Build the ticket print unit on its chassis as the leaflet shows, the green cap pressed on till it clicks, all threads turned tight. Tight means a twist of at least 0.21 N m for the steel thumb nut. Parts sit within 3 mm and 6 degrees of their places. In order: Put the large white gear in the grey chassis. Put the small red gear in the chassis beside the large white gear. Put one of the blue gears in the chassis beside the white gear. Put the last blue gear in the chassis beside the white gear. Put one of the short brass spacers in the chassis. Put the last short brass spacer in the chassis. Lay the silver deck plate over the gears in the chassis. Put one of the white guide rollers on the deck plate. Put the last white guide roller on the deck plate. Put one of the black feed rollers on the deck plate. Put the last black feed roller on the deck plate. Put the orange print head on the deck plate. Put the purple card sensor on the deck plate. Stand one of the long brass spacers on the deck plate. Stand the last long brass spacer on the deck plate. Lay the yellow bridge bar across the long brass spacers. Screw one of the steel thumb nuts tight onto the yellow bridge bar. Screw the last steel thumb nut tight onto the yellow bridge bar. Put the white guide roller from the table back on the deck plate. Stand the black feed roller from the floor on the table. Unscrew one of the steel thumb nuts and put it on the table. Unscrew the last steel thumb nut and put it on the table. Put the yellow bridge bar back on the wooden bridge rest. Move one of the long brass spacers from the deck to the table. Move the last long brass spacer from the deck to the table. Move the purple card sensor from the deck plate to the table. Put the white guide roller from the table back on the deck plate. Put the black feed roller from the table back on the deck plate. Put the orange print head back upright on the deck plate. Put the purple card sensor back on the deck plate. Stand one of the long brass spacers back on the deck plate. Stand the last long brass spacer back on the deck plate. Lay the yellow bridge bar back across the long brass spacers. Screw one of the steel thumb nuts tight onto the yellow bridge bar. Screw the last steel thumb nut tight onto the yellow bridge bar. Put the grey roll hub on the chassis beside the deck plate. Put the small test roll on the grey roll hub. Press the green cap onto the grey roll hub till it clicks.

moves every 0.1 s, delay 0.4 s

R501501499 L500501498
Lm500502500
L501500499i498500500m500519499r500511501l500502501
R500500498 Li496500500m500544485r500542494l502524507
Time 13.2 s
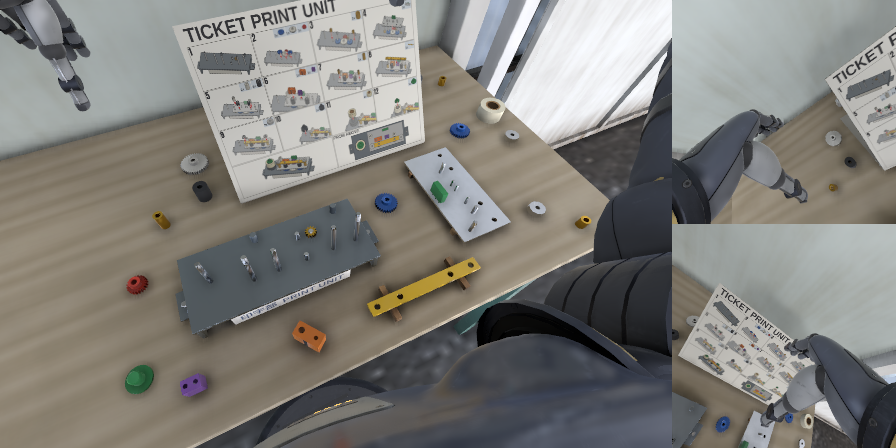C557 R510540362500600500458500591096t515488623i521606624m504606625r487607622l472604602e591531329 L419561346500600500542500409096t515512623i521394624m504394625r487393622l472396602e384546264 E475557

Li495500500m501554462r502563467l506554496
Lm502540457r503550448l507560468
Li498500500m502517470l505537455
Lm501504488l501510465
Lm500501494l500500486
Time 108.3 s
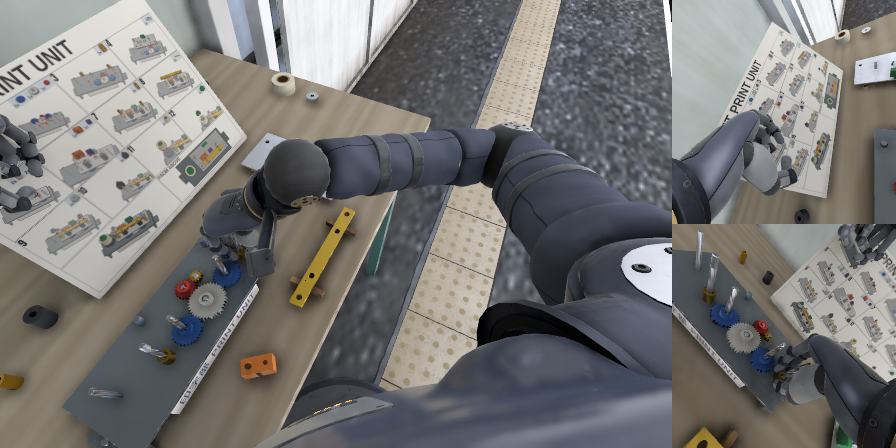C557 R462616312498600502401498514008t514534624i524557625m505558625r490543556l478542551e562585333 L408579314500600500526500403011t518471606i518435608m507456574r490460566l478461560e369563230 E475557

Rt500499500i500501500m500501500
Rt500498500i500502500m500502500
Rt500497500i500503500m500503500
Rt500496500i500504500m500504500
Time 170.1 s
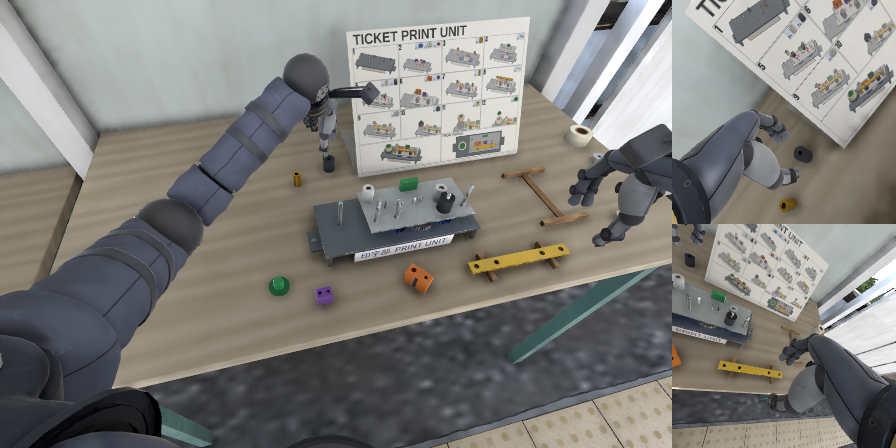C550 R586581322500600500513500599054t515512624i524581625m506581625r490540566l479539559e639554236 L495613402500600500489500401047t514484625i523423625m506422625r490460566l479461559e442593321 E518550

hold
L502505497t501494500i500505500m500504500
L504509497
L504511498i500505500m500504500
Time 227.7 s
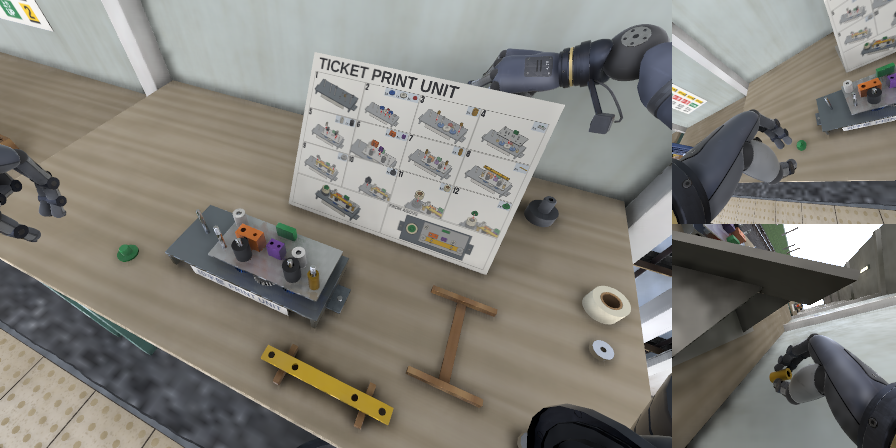C550 R570582397476579556404473496009t515536624i524558625m505560624r490542556l478542551e621559296 L407578316500600500493500400023t515472624i524435625m506434625r490460566l478461559e366569233 E486550

R465461480500499500500i498490496r500501499e491489512
R460470478500497500500e489492514
R456482476499493500500e487494516
R453493475499488499500
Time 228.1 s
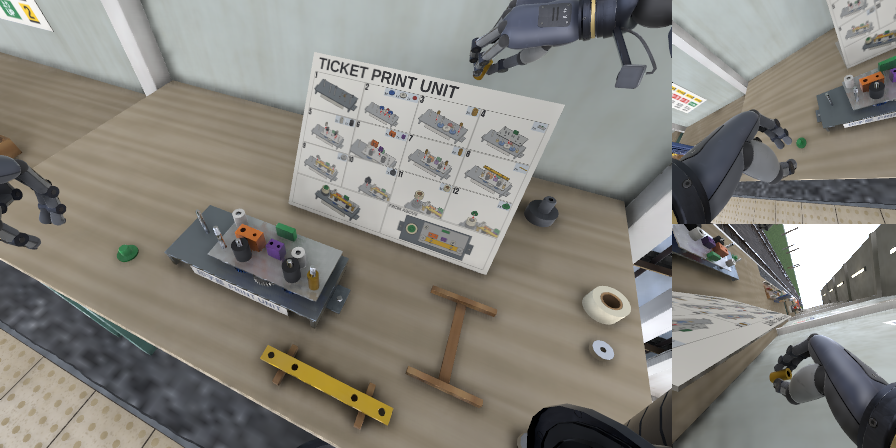C550 R563563393476579556404473497009t515536624i524558625m505560624r490542556l478542551e621554296 L406581316500600500493500400023t515472624i524435625m506434625r490460566l479461559e365569230 E486550

R454503475499484499500
R455509476498482499500
R457514477498480499500
R458517477498480498500
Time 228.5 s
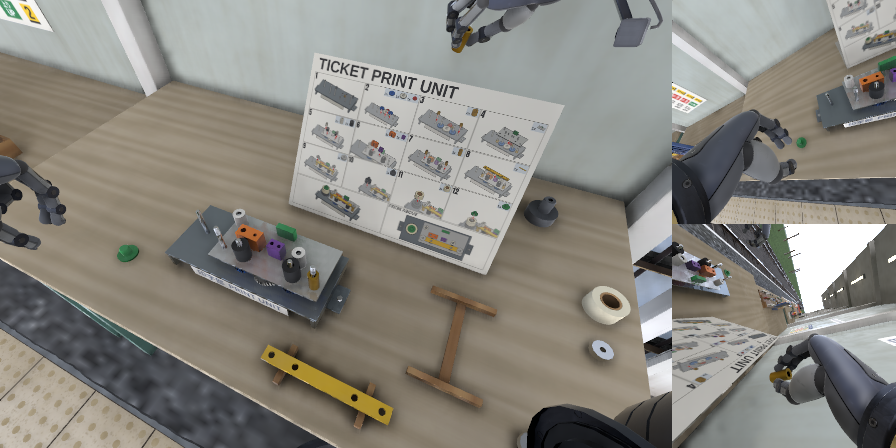C550 R546549384473580554404473492008t515535624i524558625m505560624r490543556l478542550e619550299 L406580316500600500493500400023t515472624i524435625m506434625r490460566l479461559e365569230 E486550

R458518478498480498500e473506524
R457517478498480498500e471503524
R458517478499480498500
R458517477499481498500
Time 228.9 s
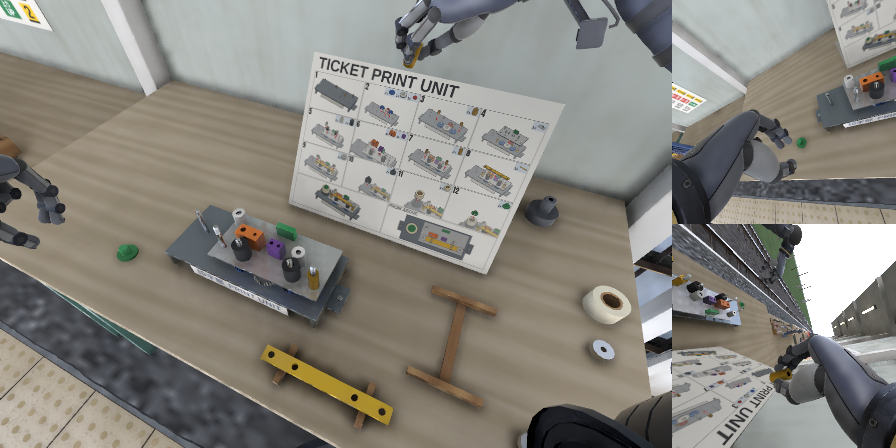C550 R527552374462581544409475468008t515535624i524558625m505560624r490543555l478542550e612551307 L406580316500600500493500400023t515472624i524435625m506434625r490460566l478461559e365569231 E486550

R457517478499481498500
R457517478499480498500
R457518477499480497500e456504520
R457518477500481497500
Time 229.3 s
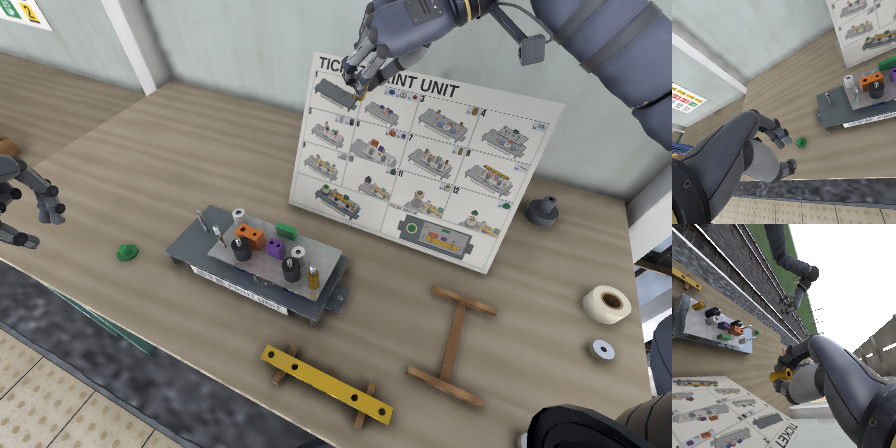C550 R508559364454584530421477443008t515535624i524558625m505560624r490543555l478542550e602552316 L406580316500600500493500400023t515472624i524435625m506434625r490460566l479461559e365569231 E486550

R457517478500481497500
R457518477500481498500
R456517477501482498500e446503510
R455519476501485498500e446502507
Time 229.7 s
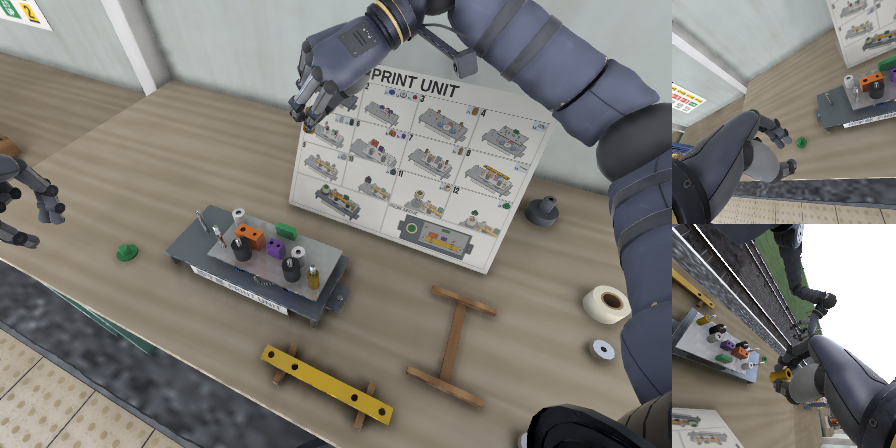C550 R489567354451586514440478423008t515535624i524558625m505560624r490543555l478542550e586556324 L406580316500600500493500400023t515472624i524435625m506434625r490460566l479461559e365569230 E486550

R456521476501490499500e453505503
R460525477500495499500e460510500
R470528482500498500500e472513498
R480531488
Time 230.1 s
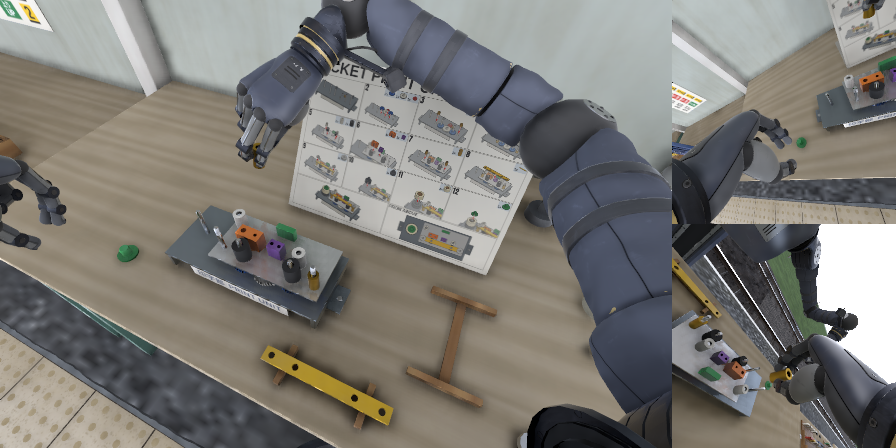C550 R471575345452588501463480409008t515535624i524558625m505560624r490543555l478542550e566558329 L406581316500600499493499400023t515472624i524435625m506434625r490460566l478461559e365569230 E486550

R490528494t504515495i497490496m501494498
R498522496
R501512498
hold
